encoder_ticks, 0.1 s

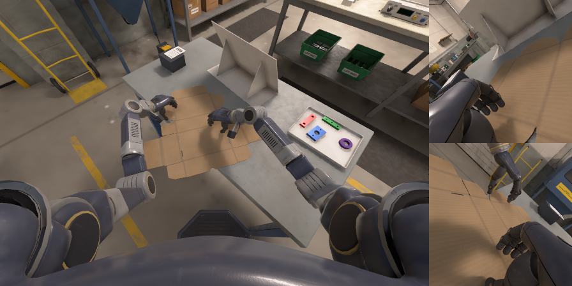R joints 28 35 -62 73 57 -49 -37, 542 -9 825, 12 17 -98, 54 81 21, 47, tips 15 16 125, 21 78 125, 4 78 125, -12 78 122, -27 80 109. L joints 12 31 5 60 43 -56 -60, 642 223 826, 27 -16 -95, -83 47 -31, 62, tips 13 -1 124, 21 -77 125, 4 -78 125, -12 -79 122, -27 -80 109. Torso joints 609. Base. Head 0 60. Camera 92 2 1454, 50 0 -87, 0 -100 0
2368,2444,1345,2883,2696,1494,1629,47,15,16,125,21,78,125,4,78,125,-12,78,122,-27,80,109,2181,2402,2109,2727,2535,1413,1366,62,13,-1,124,21,-77,125,4,-78,125,-12,-79,122,-27,-80,109,609,0,0,2048,2049,2734

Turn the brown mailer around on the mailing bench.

2366,2443,1345,2875,2702,1498,1623,48,17,15,124,21,78,125,4,79,125,-12,78,122,-28,81,109,2182,2386,2115,2731,2577,1428,1322,14,11,-49,114,21,-78,125,4,-78,125,-12,-78,122,-27,-81,109,609,0,0,2048,2048,2734
